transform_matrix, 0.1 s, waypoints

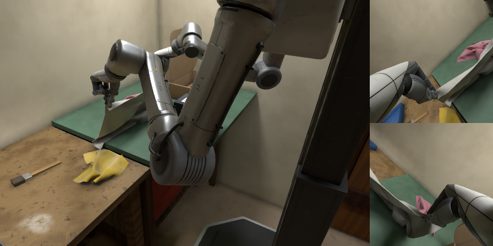R 556 -142 986, 17 -1 -99, 98 14 17, 0, tips 17 42 135, 18 56 136, 7 48 68, -11 46 61. L 560 156 987, 18 0 -98, -96 21 -17, 0, tips 17 -42 135, 18 -57 136, 7 -49 68, -11 -47 60. Base. Camera -27 700 1350, 41 -77 -50, -88 -48 3
right matrix: -0.135 0.976 0.169 0.556 0.990 0.139 -0.008 -0.142 -0.031 0.166 -0.986 0.986; gripper: 0.000; thumb: 0.017 0.042 0.135; index: 0.018 0.056 0.136; middle: 0.007 0.048 0.068; ring: -0.011 0.046 0.061
left matrix: -0.212 -0.961 0.177 0.560 -0.977 0.215 -0.003 0.156 -0.035 -0.173 -0.984 0.987; gripper: 0.000; thumb: 0.017 -0.042 0.135; index: 0.018 -0.057 0.136; middle: 0.007 -0.049 0.068; ring: -0.011 -0.047 0.060
base: 0.000 0.000 0.000

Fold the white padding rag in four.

right matrix: -0.184 0.966 0.183 0.544 0.982 0.188 -0.004 -0.141 -0.038 0.179 -0.983 0.977; thumb: 0.021 0.074 0.121; index: 0.024 0.025 0.121; middle: 0.007 0.047 0.069; ring: -0.011 0.045 0.061
left matrix: -0.256 -0.944 0.209 0.547 -0.965 0.261 -0.003 0.157 -0.052 -0.203 -0.978 0.973; thumb: 0.021 -0.074 0.121; index: 0.024 -0.027 0.121; middle: 0.007 -0.048 0.068; ring: -0.011 -0.046 0.060
